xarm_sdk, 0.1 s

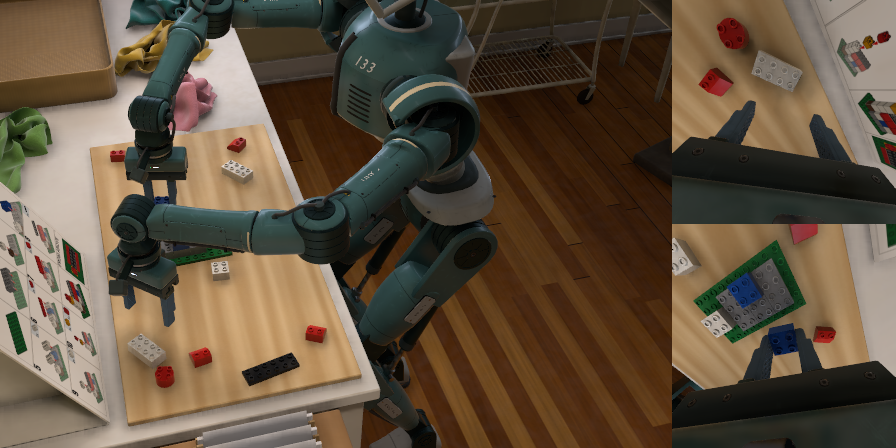R 513 25 892, -1 -1 -100, 97 -24 -1, 31. L 572 293 877, 0 0 -100, 72 -69 0, 74. Base. Camera 584 1429 2035, -22 -72 -66, -96 27 3
right.set_servo_cartesian([512.8, 25.4, 892.1, -179.7, 0.9, 76.2])
right.set_gripper_position(236)
left.set_servo_cartesian([571.7, 292.8, 876.6, -179.8, 0.0, 46.0])
left.set_gripper_position(568)
base.move(0.0, 0.0, 0.0)

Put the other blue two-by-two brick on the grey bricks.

right.set_servo_cartesian([497.6, 56.5, 893.0, -179.8, 0.4, 89.7])
right.set_gripper_position(136)
left.set_servo_cartesian([586.6, 330.9, 868.6, -179.6, -0.5, 35.0])
